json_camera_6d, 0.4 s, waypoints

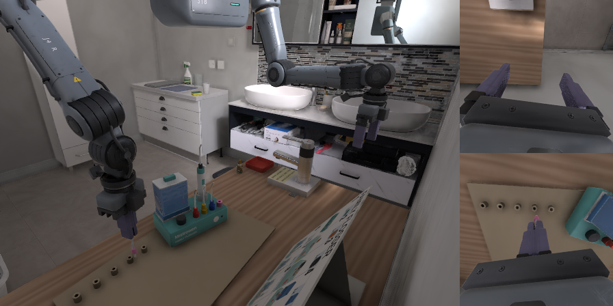R -235 183 597, -1 91 41, 37 -38 85, 3. L 450 -44 851, 0 91 41, 76 -26 60, 94. Base. Camera 1320, 0 -91 -41
{"right": {"position": [-0.235, 0.183, 0.597], "rotation": [-0.927, -0.159, 0.339, 0.375, -0.377, 0.847], "gripper": 0.003}, "left": {"position": [0.450, -0.044, 0.851], "rotation": [-0.654, -0.311, 0.689, 0.756, -0.265, 0.598], "gripper": 0.094}, "base": [0.000, 0.000, 0.000]}

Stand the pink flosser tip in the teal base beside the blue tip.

{"right": {"position": [-0.230, 0.138, 0.583], "rotation": [-0.988, -0.068, 0.139, 0.155, -0.401, 0.903], "gripper": 0.000}, "left": {"position": [0.450, -0.043, 0.851], "rotation": [-0.654, -0.311, 0.689, 0.756, -0.265, 0.598], "gripper": 0.094}, "base": [0.000, 0.000, 0.000]}
